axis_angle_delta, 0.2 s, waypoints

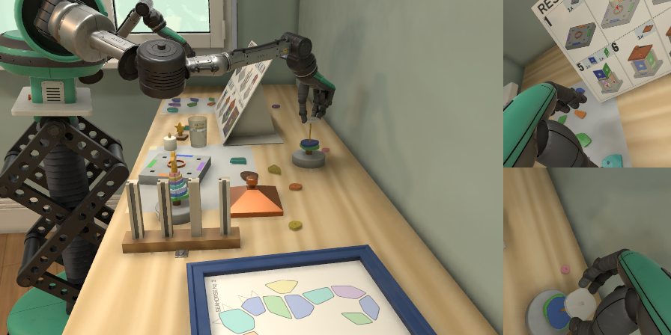R 622 -321 936, -1 0 -100, 90 44 -1, 39, tips 15 19 124, 24 72 126, 6 72 125, -10 42 59, -22 40 53. L 377 268 990, -5 0 -100, -100 0 5, 96, tips 15 12 123, 21 -106 124, 4 -106 125, -13 -107 122, -28 -104 102. Base. Camera 80 -1322 1268, 32 86 -40, 94 -35 0

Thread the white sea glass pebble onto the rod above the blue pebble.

right position: 0.0 -0.1 -0.7; gripper: 2.5; thumb: -0.1 0.6 -0.1; index: 0.0 -0.3 -0.1; middle: 0.0 -0.3 0.0; ring: 0.0 -0.1 0.1; little: 0.0 0.0 0.0
base: 0.0 0.0 0.0
